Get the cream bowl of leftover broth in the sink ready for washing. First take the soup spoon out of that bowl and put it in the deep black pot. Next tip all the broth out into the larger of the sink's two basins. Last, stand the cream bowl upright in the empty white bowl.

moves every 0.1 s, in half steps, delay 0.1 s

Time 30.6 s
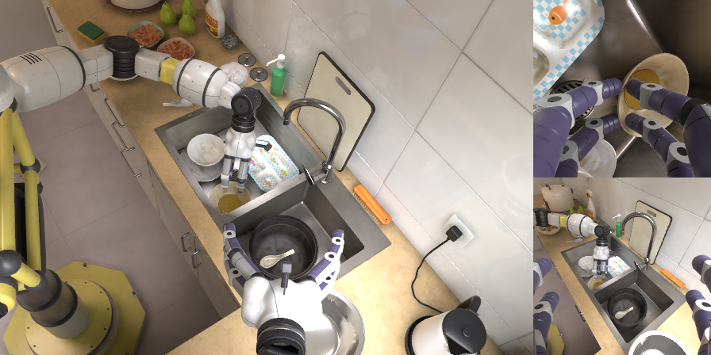C559 R528740353508545589600494494202t529383735i529616735m471616735r471384735e474802237 L503896479492589455484455412001t529516735i529489735m471488734r471516735e400820559

Lt500472486i500535479m500539479r500460479
L500496500t500475488i500533481m500537480r500464481
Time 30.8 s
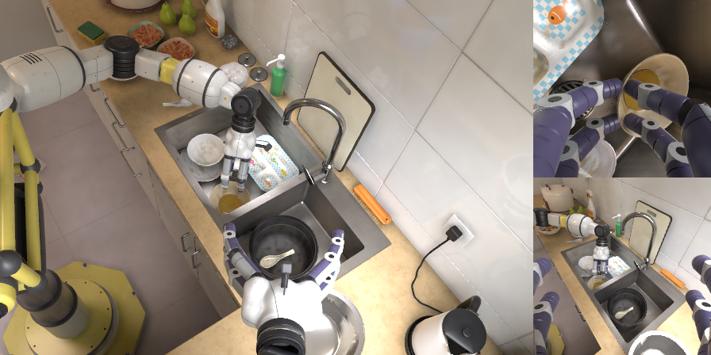C559 R528740353508545589600494494202t529383735i529616735m471616735r471384735e474802237 L503896479492589455484455412000t529514734i529490734m471489734r471514734e400820559

L501484506t500474487i500534480m500538479r500463480
L502468513502500500500t500475488
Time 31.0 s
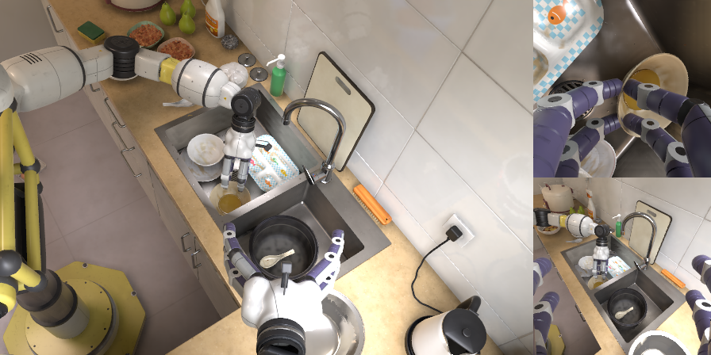C559 R528741353508545589600494494202t529383735i529616735m471616735r471384735e474802237 L503896479492589455484455412000t529513734i529490734m471489734r471514734e400820559

L502446529508500502500t500473487i500536479m500540478r500461479
L503428545514502501500i500535480m500539479
